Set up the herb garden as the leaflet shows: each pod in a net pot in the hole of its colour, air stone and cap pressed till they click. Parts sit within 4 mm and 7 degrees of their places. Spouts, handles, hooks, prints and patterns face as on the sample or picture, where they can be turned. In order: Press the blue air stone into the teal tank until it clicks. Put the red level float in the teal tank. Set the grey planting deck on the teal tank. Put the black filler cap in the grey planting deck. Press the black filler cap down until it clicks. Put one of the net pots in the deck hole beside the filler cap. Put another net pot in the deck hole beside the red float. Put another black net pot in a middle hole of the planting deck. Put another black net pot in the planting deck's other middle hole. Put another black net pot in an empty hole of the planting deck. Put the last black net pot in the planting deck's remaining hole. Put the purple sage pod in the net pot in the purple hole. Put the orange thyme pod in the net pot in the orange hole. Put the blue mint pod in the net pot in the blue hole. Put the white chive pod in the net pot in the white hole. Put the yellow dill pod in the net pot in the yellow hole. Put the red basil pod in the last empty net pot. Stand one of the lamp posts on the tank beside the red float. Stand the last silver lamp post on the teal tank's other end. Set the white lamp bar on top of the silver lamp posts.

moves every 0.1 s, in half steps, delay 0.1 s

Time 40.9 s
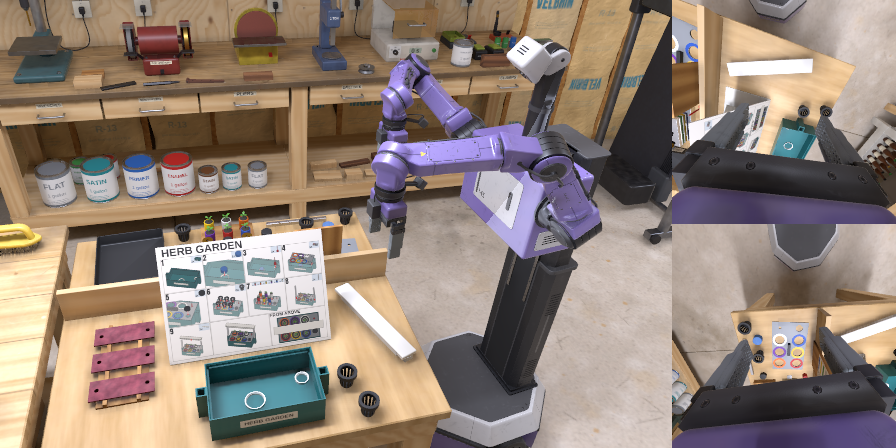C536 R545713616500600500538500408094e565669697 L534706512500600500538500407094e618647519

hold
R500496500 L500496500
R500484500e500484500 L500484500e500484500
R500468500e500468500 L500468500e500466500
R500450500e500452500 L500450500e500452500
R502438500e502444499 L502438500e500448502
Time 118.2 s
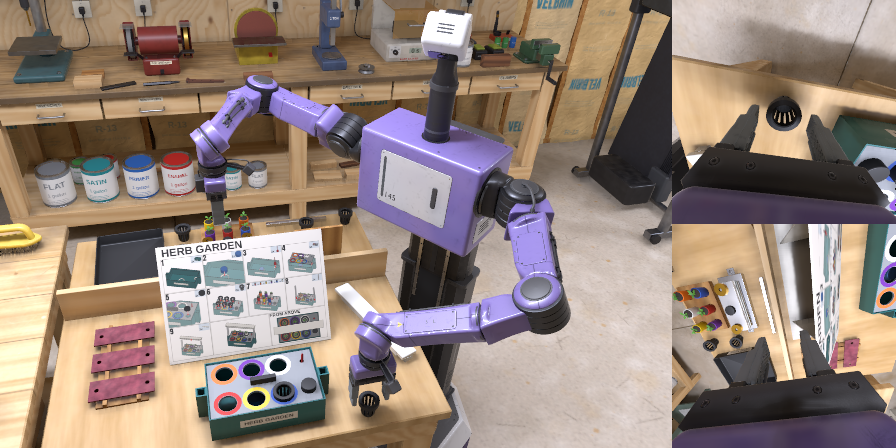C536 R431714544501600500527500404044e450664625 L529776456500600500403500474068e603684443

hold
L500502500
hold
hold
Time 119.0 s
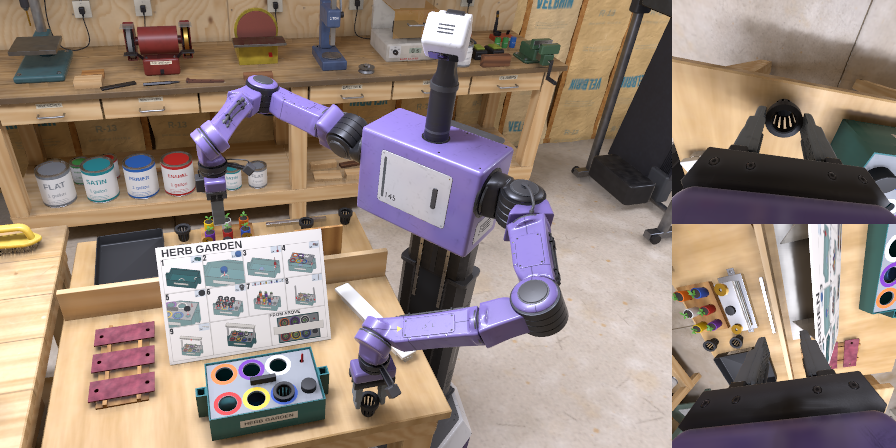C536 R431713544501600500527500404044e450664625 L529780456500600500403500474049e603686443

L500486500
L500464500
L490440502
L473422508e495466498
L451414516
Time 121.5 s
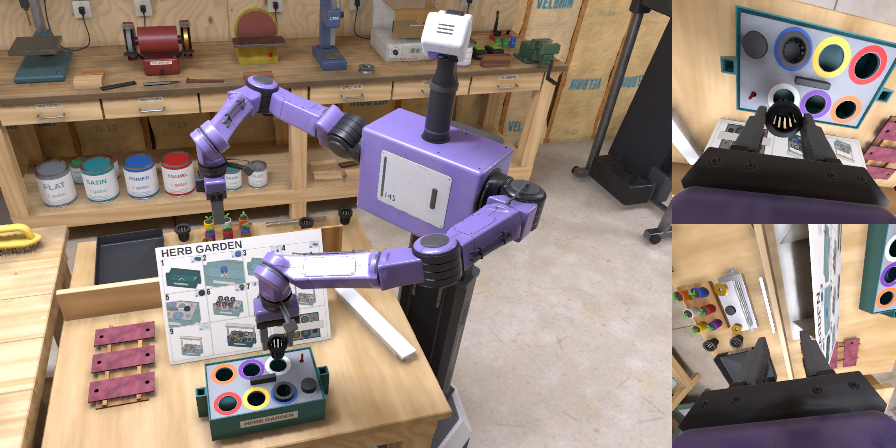C536 R431713544501600500527500404044e450664625 L475753473500600500403500474049e556678466

L500538500e496526506
L500558500e493540509
L500564500500498500500
L500562500
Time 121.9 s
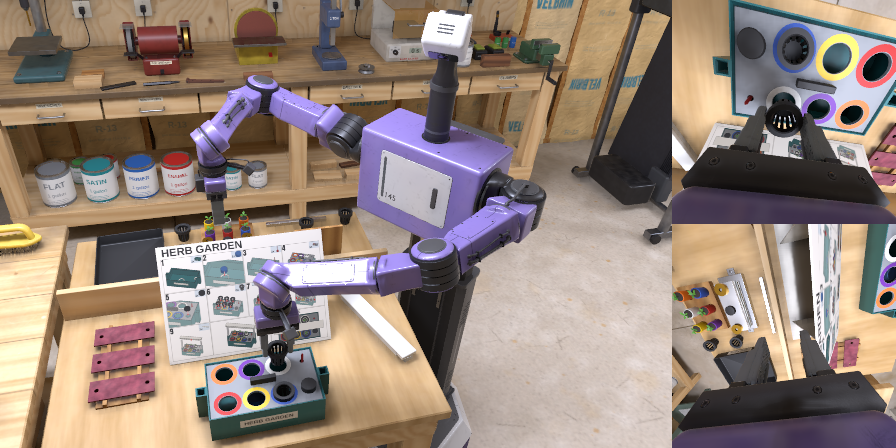C536 R431713544501600500527500404044e450664625 L475760473500600500403500474049e556682467

L500554500
L501542502
L502530499
hold
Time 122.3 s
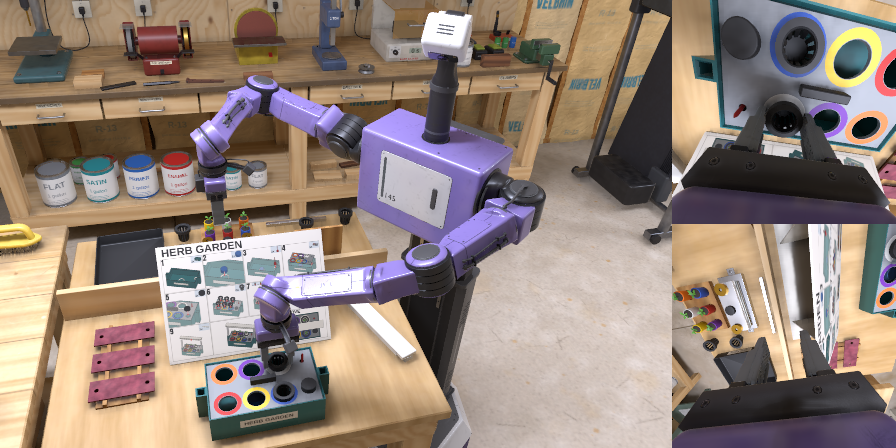C536 R431713544501600500527500404044e450664625 L474768474500600501404500473049e554688469

hold
L500500500
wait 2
L500500500500500500510
L500500500500500500505
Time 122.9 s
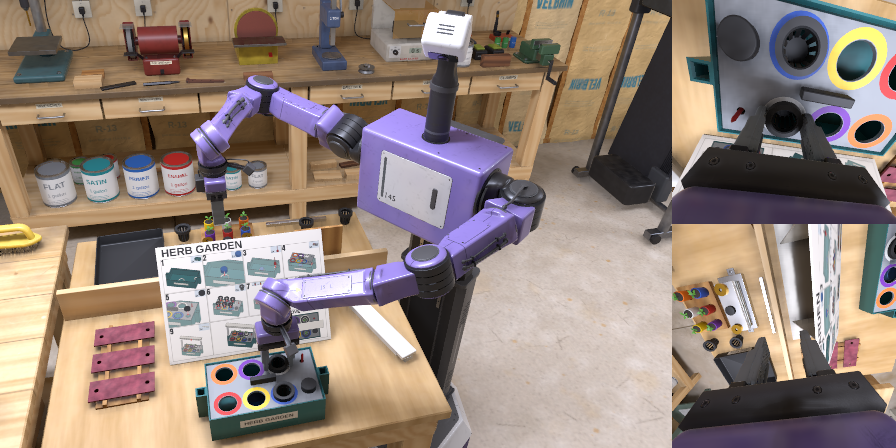C536 R431713544501600500527500404044e450664625 L475770473500600500404500473049e554689469

hold
hold
R495506508501506502524 L500486500
R482516526500516504500 L500462500
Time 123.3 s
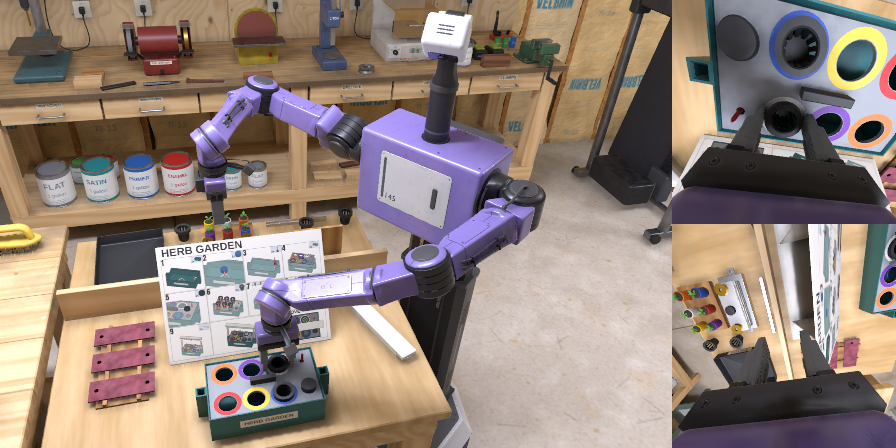C536 R431713544501600500527500404044e450664625 L475770473500600500404500473054e554689469

R466532547499530509500 L508436493e516468475
R451548569499544513500e522608547 L525420480
R440558586499554515500e533614550 L545418460
R437562594500560517500e543606546 L567426439
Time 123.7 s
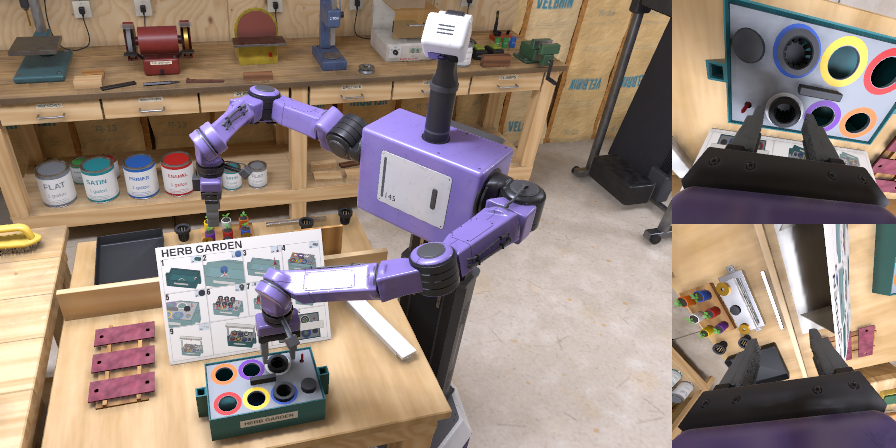C536 R425718550496600499512500401068e451675630 L476761472500600500404500473054e557684465

R434564599504560518500e548592542 L583436425
R435562596504560518500 L592440419
R436564598506560517500 L592442419
R435564601508560516500 L592442419
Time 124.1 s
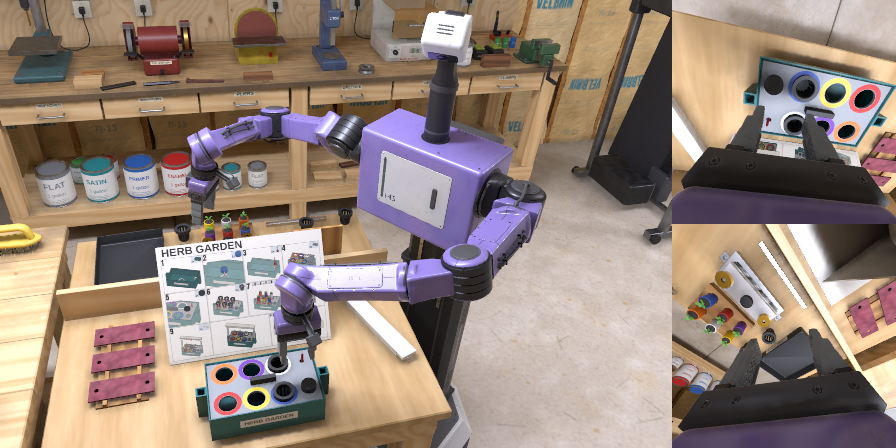C536 R414729567487599503475500403068e459693638 L489749460499600500404499473054e571675453

R435564601510560515500e531538514 L591442422e595468463
R435564601512560515500e524530508 L593442423e596474471
R437562600512560515500e517522505 L598446425e599478474
R437562600514560514500e507510502 L604448430e602478482
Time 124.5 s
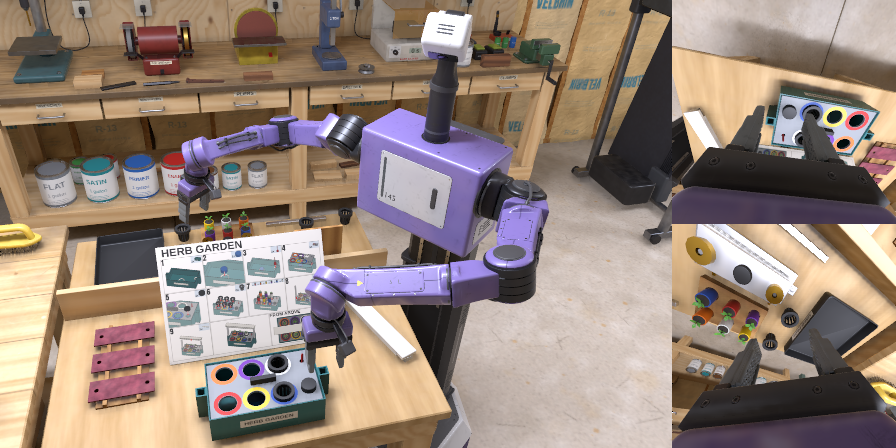C536 R404740583482598512446500416068e465700641 L503739448499600500404499473054e588669446

R439562601514560514500e497500497 L609450438e607482488
R439562601515560512500e486490492 L614452445e609484494
R440562597515558512500e475482486 L617456453e611488501
R444566591516556509500 L621460459e610492508
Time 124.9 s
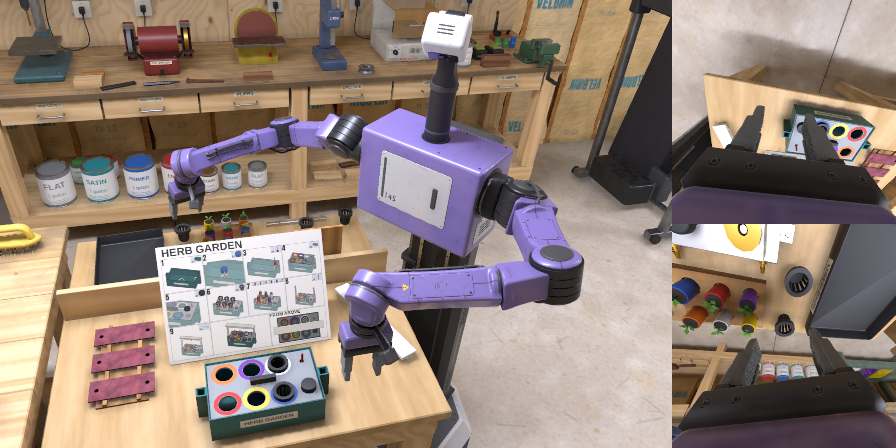C536 R391752602482594528416501445068e465701641 L524729435499600500404499473054e607665443

R455564574513544506500e459454477 L624464467e614500515
R469556550508528505500e465454479 L628466472
R484540527504514505500e478468487 L630468476
R493522511 L630468477
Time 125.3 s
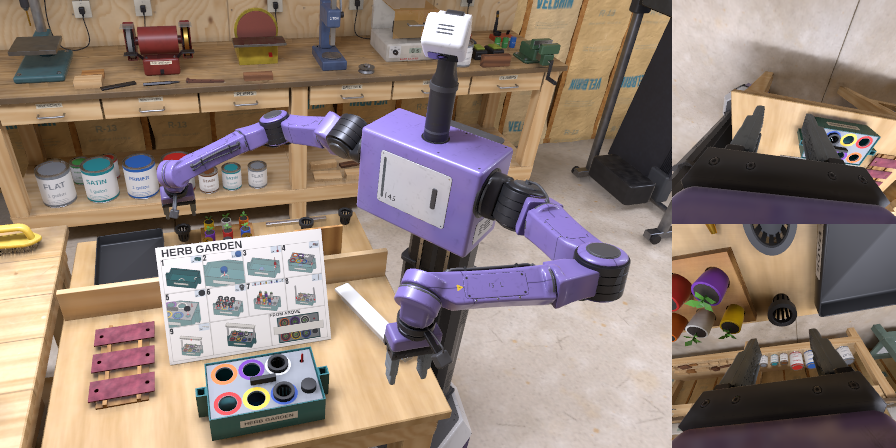C536 R383764616489591540404501471068e459694637 L545722429499600500404499473054e628665446

L631470479
L629470480
L615474483
L591480486
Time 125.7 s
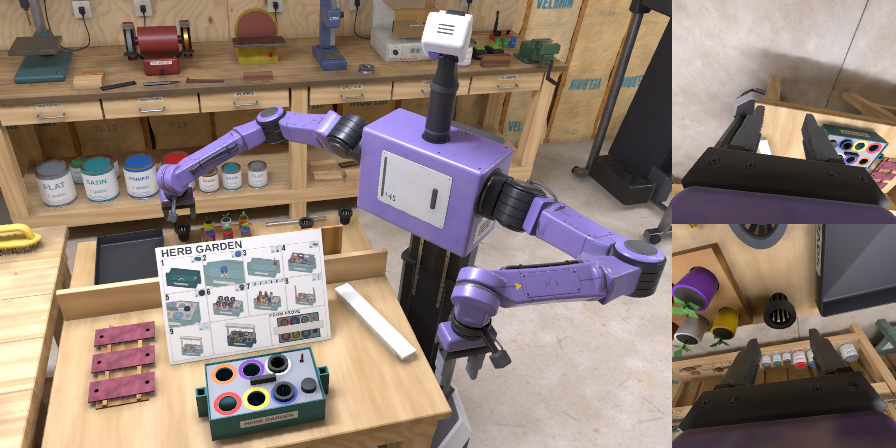C536 R382767617489591541403500474068e457692636 L568716425499600500404499473054e647668454

L559488491
L530494495
hold
hold
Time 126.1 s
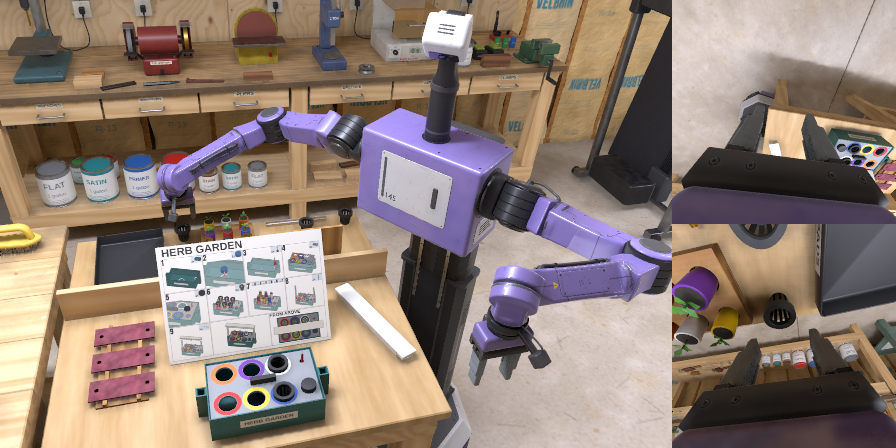C536 R382767617489591541404500474068e458692636 L581713423499600500404499473054e655671459

hold
hold
R503514501
R503530501
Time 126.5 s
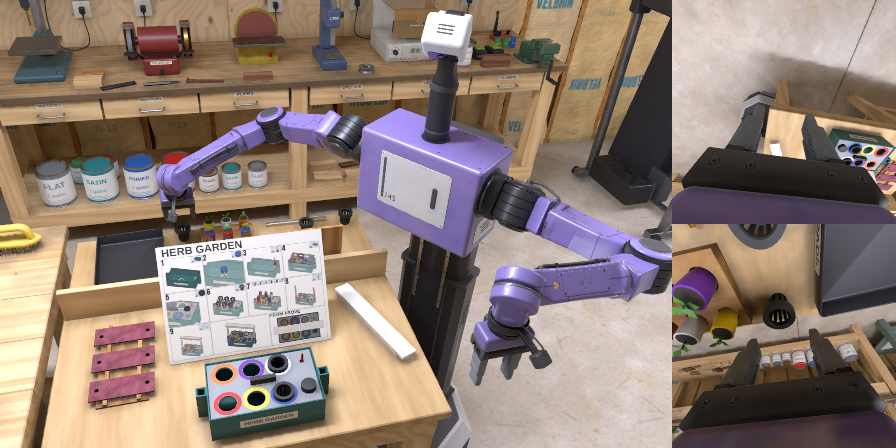C536 R382767617489591541404500474068e458692636 L581713423500600500404500473054e656671459

R503544501e494510489
R501550502
R500546500
R500534500
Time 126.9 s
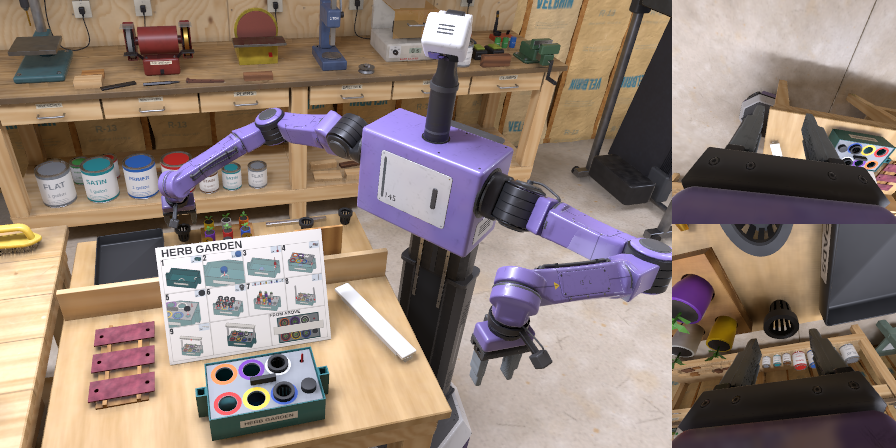C536 R383772618489590541404500474068e457694635 L581713423500600500404500473054e655671459

R502520499
hold
hold
hold
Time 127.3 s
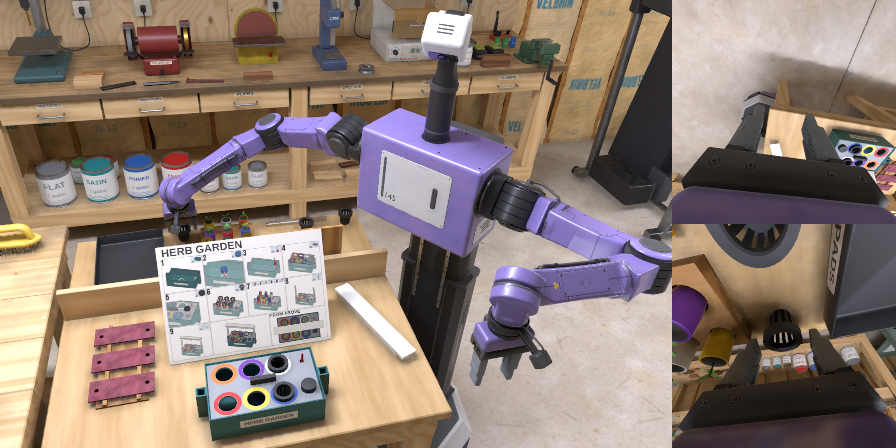C536 R383778618489591541404500474068e457697633 L581713423500600500404500473054e655671459

R500500500499500498477
hold
hold
hold
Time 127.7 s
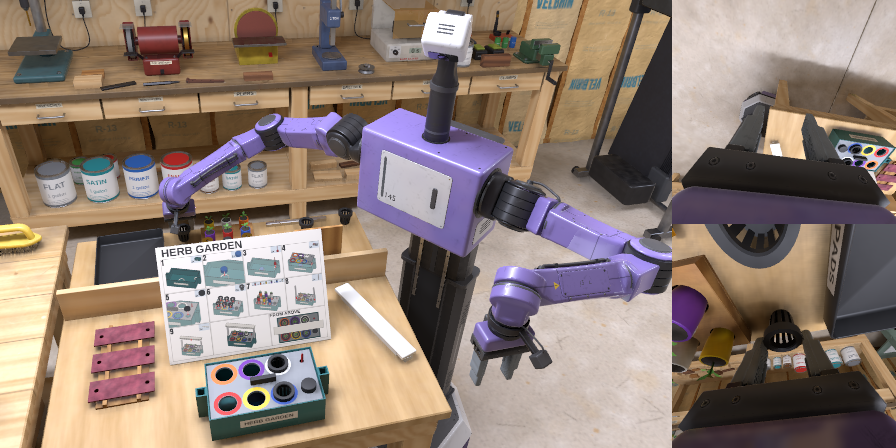C536 R383778618489591541404500474048e457697633 L581713423500600500404500473054e655671459

R500496500
R500474500
R501448497500498500500e499460515
R508424480500490500500e512470526
R518412461500480500500e521496528
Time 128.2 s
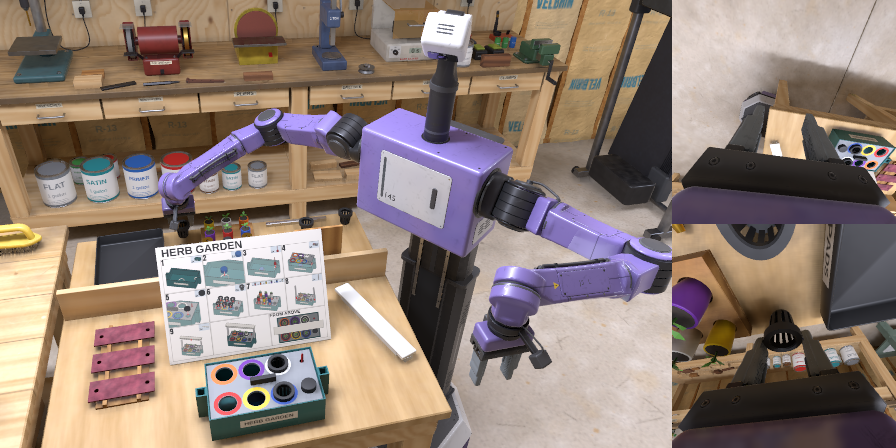C536 R383773617489591540404500473048e457694634 L581713423500600500404500473054e656671459

R527408439500466500500e531512531
R534408424500456500500e529516526
R538410411502450499500e519512516
R540410406502448499500
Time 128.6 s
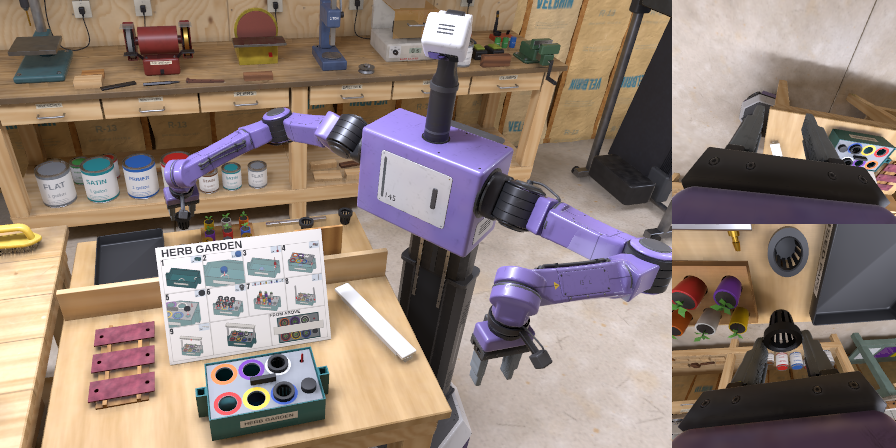C536 R388757606480591537412500453048e461694640 L581713423500600500404500473054e655671459

R539412404502448499500
R540412406500448500500
R541412404500446500500
R541412404500446500500
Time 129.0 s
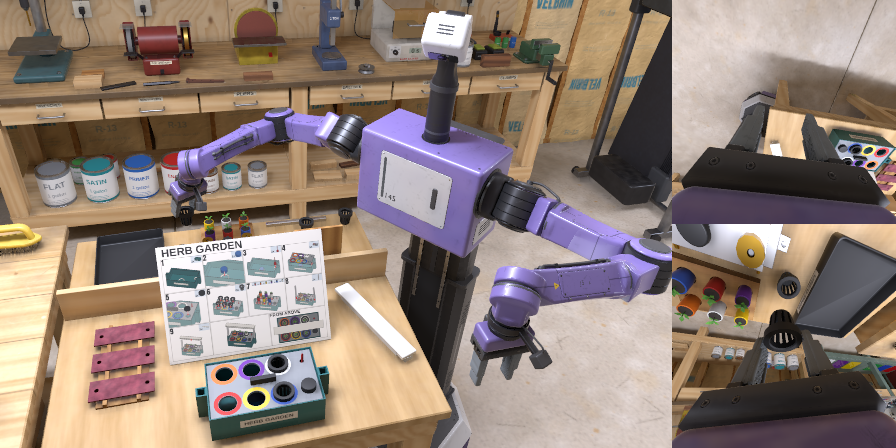C536 R395741589469591529431500427048e462694641 L581713423500600500404500473054e655671459

R543414403499446498500
R543414403499448498500
R541412402499448498500
R542412401500448500500
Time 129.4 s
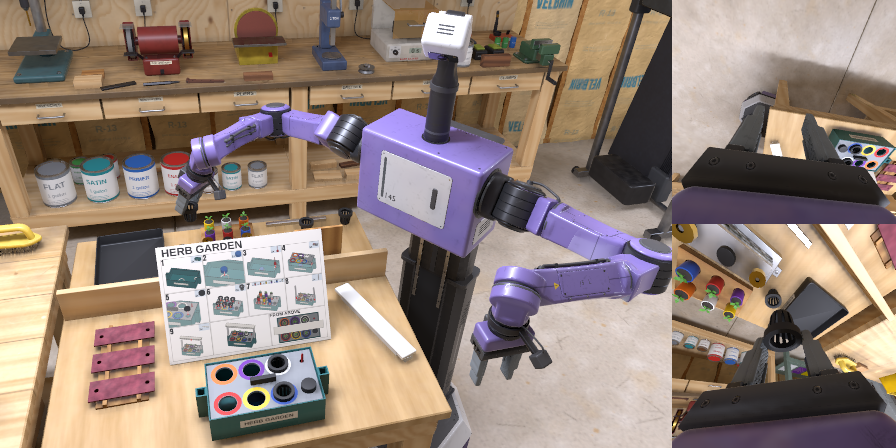C536 R401727574462591519455500411048e459689639 L581713423500600500404500473054e655671459

R543412403500446500500
R545414402500446500500
R545416402499446498500
R545418398497446499500
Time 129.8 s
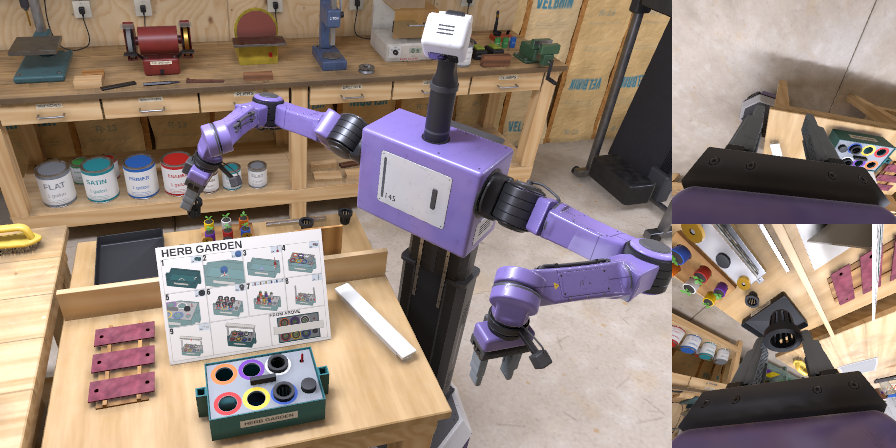C536 R410710555458591505490501400048e453679633 L581713423500600500404500473054e655671459

R548430393497442499500
R552442387498440501500
R556466381500438500500
R559486376500436500500
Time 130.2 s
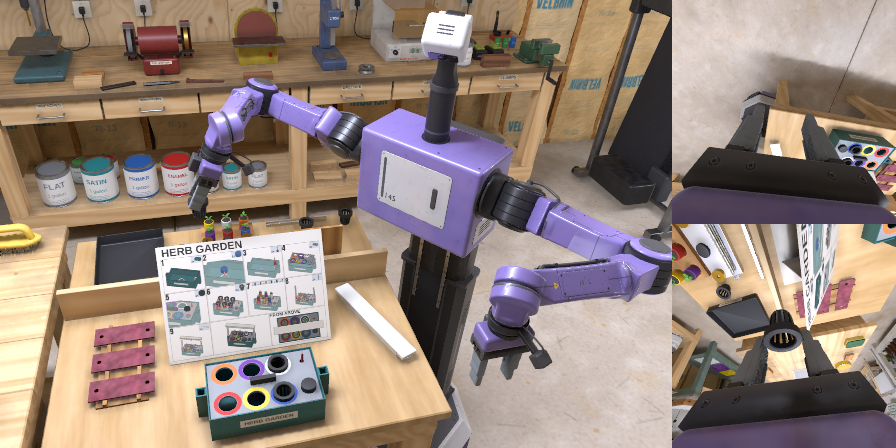C536 R419698536459591490525501403048e449666625 L581713423500600500404500473054e655671459

R561512375497436499500e491440435
R560532380497438499500
R556550386497442499500
R553562391497444499500
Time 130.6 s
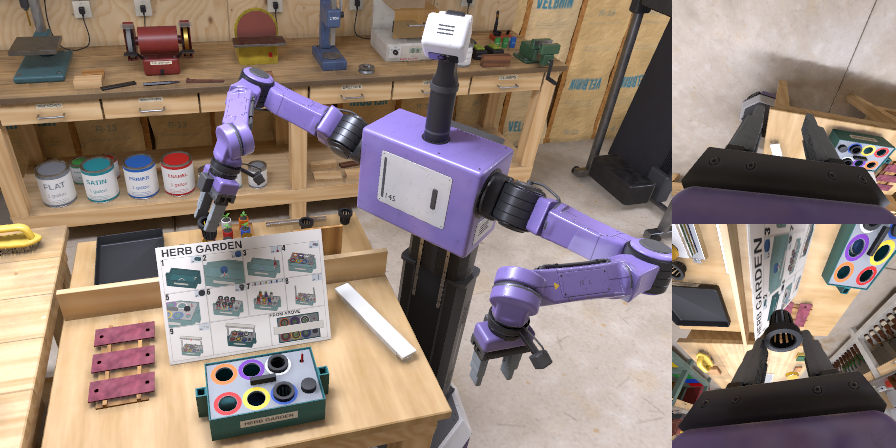C536 R428699516465591477556501417048e447654613 L581713423500600500404500473054e655671459

R552570393497446499500
R552572393497446499500e485506420
R553570395498446501500e487514413
R553572395498446501500e490522410
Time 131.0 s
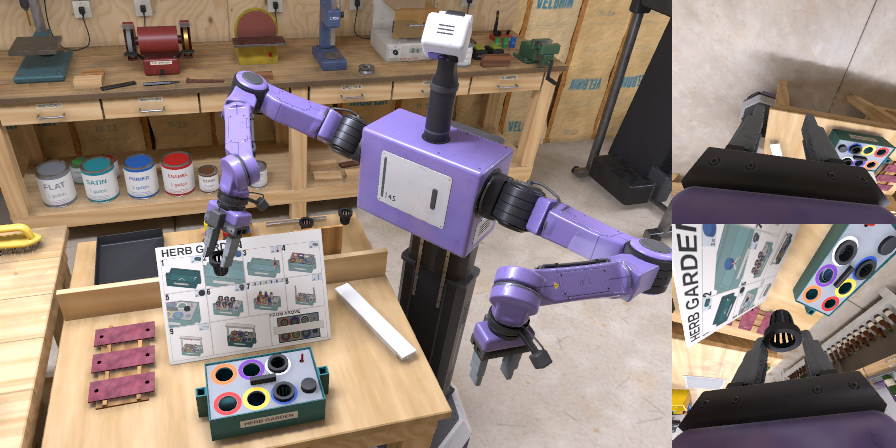C536 R440713495477591466583501444048e445651598 L581713423500600500404500473054e655671459

R553572395498448501500e496526408
R553572395497448499500e501532404
R553570395496448500500e505540404
R554570397498448501500e510548405
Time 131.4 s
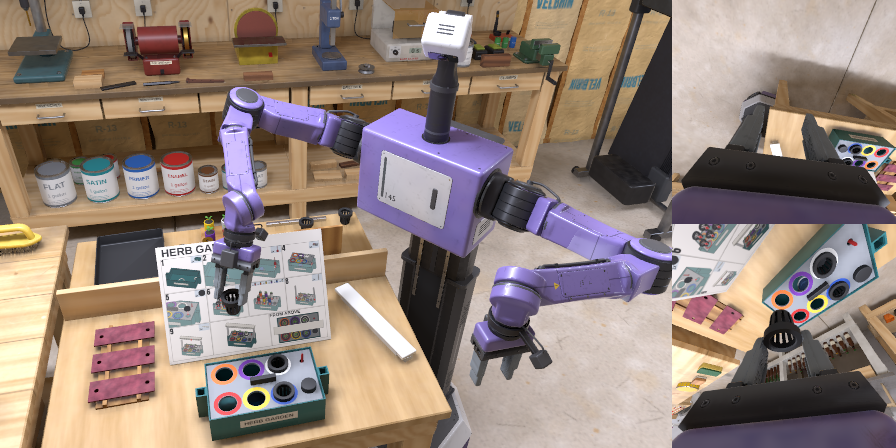C536 R450725476489591461596500474048e444655581 L581713423500600500404500473054e655671459

R552570398498448501500
R552570400498448501500
R549574403498448501500
R546574411496452501500
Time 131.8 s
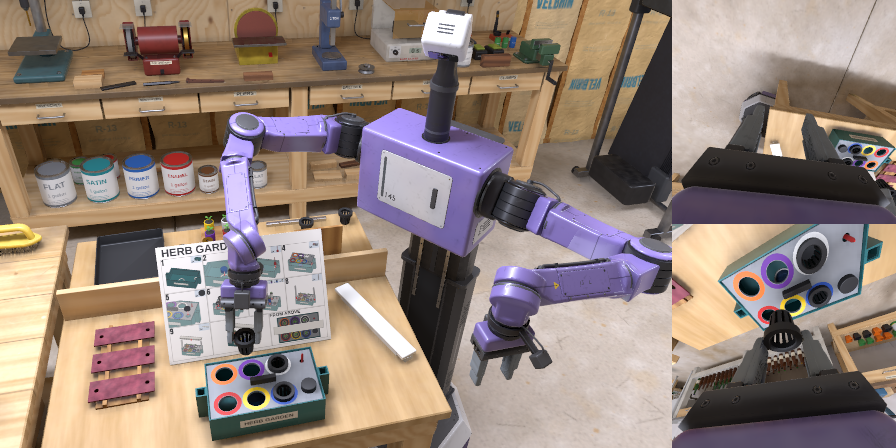C536 R460738458503591459600500506048e447664563 L581713423500600500404500473054e656671459

R533568434496466501500
R518558461498482501500e521550460
R503538484498492501500
R497522497
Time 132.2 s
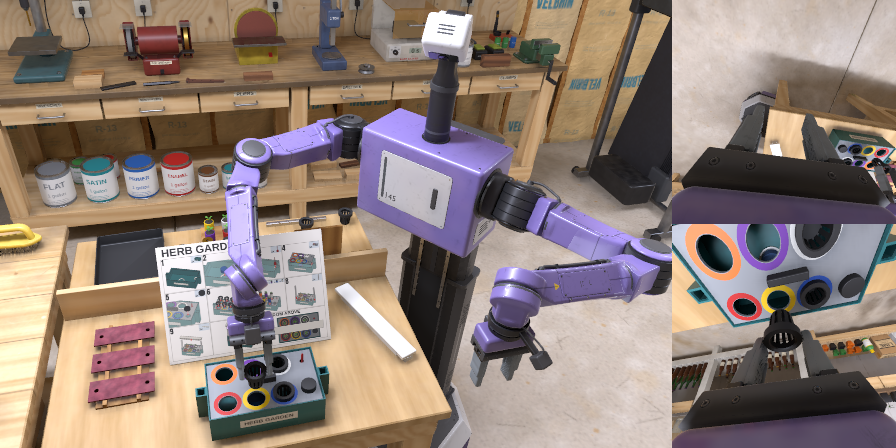C536 R466748447511591460597500525048e453675550 L581713423500600500404500473054e656671459

R496508500
hold
hold
hold
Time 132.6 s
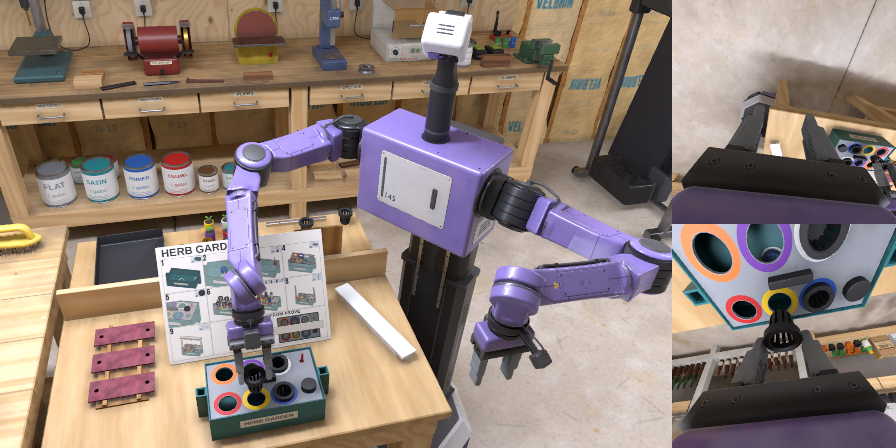C536 R465751447511591459596500526048e453678549 L581713423500600500404500473054e655671459

R500518500
R498538501
R498558501
R499564498
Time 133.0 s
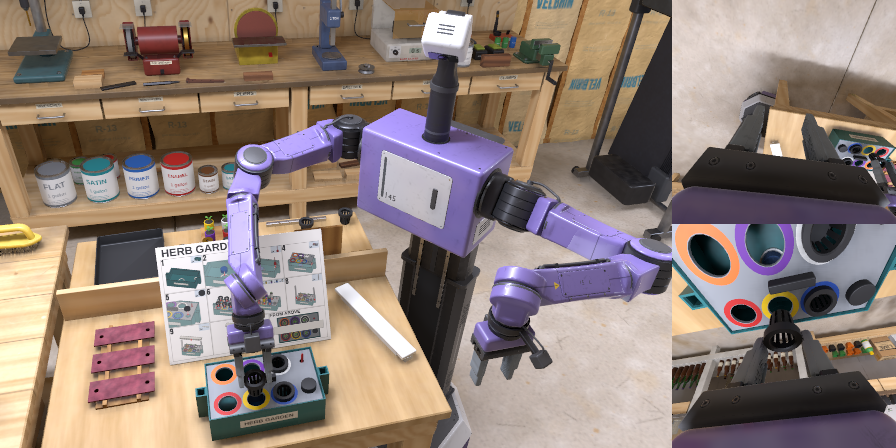C536 R465755447511591459596500526048e454679549 L581713423500600500404500473054e655671459

R500562500
R500554500e510534492
R501540502e507528495
R498530501
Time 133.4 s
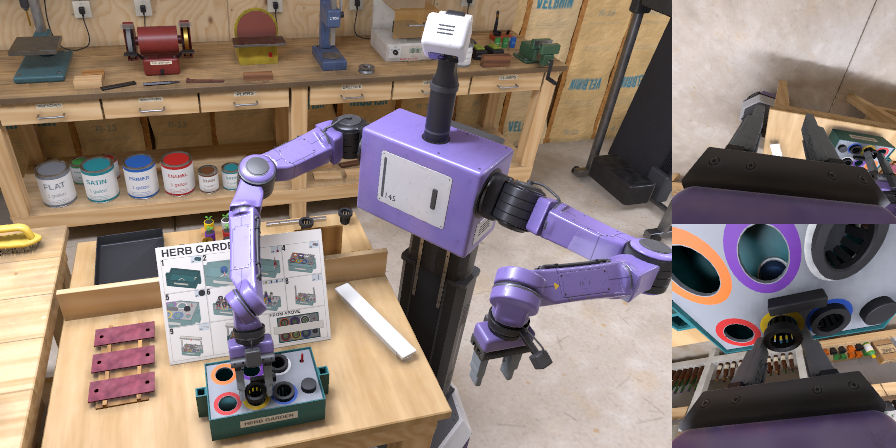C536 R465765446511591459596500526048e456684547 L581713423500600500404500473054e655671459

hold
R498508501
hold
hold
R501502502500500500510
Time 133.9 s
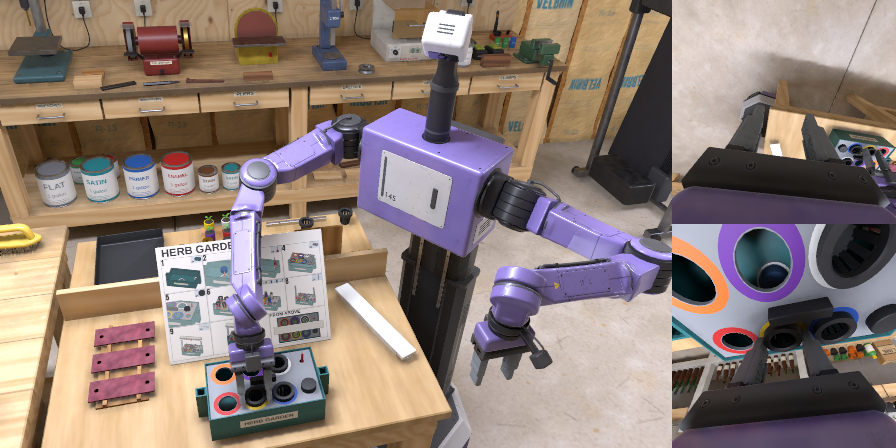C536 R465769446511591459596500526048e456687547 L581713423500600500404500473054e655671459

R501502502500500500506
hold
R500502500
R500488500
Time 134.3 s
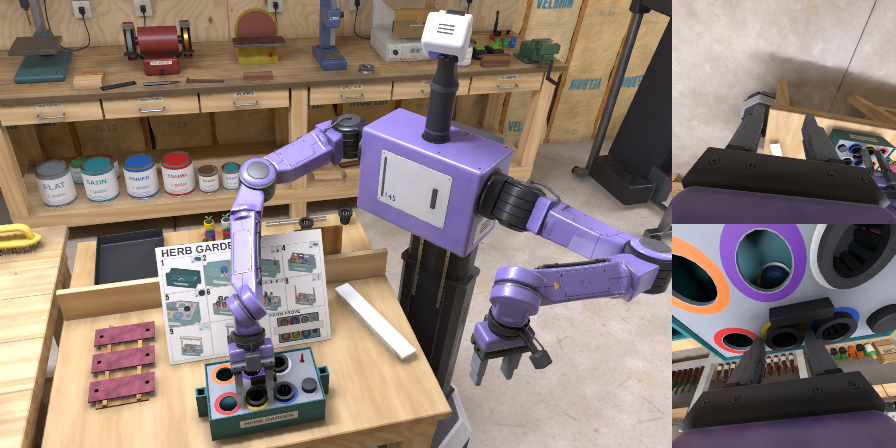C536 R465769446511591459597500526054e456687547 L581713423500600500404500473054e656671459

R500464500
R493436509502498499500
R480418527503498501500e470456534
R464416552504496500500
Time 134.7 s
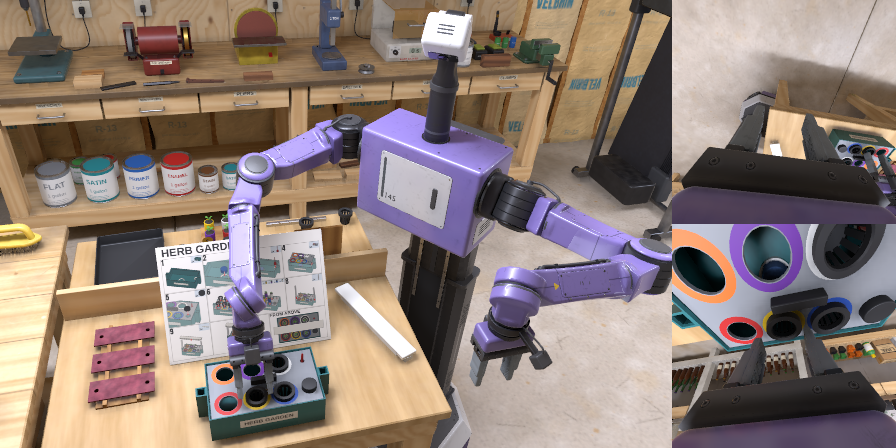C536 R465764447511591459596500526054e455684548 L581713423500600500404500473054e656671459

R447426575505496502500
R433436591507496502513
R428442599509496501500e459464592
R427442602509496501500e465474590
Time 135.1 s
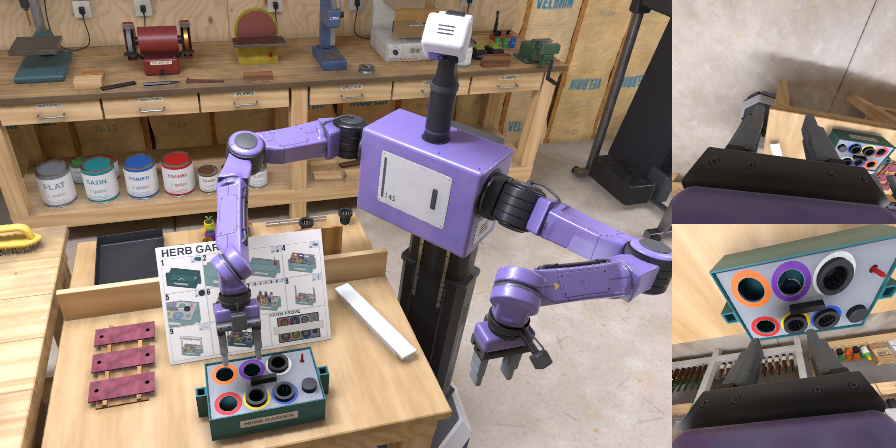C536 R457750458511592462596501528062e447675560 L581713423500600500404500473054e655671459

R429442601510494503500
R429442601510494503500
R429442601510494503500
R428444599509496501500e490482583
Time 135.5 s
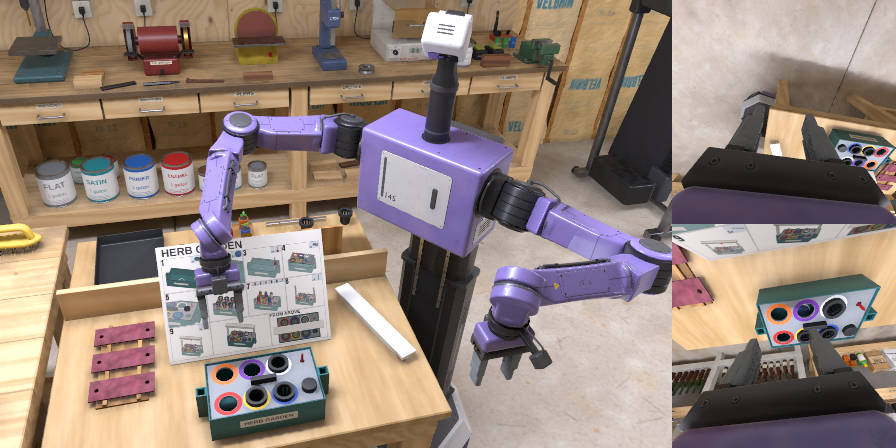C536 R442738478510594467595501532067e442670576 L581713423500600500404500473054e655671459

R428444599509496501500e494490583
R426442600510494503500e498492575
R427442602510494503500e502494574
R429442601510494503500
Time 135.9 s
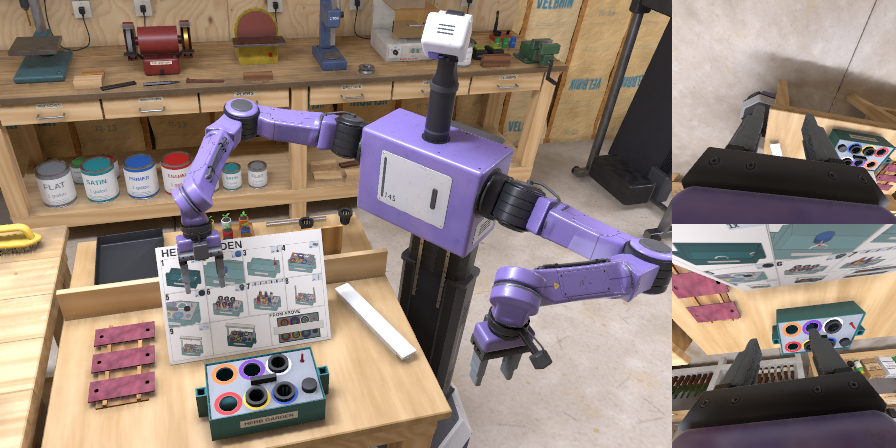C536 R429728496510596472594501534067e441667591 L581713423500600500404500473054e655671459

R429442601510496503500
R427442602510496503500
R426442600510496503500
R427444602510494503500
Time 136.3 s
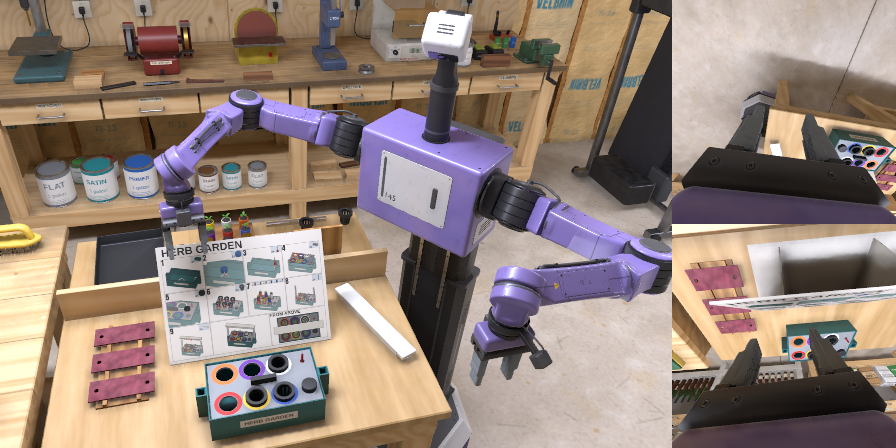C536 R417718514508597477593501537067e442666603 L581713423500600500404500473054e655671459

R427448604510494503500
R428462610510494503500
R432478615510494503500
R437504619510494505500
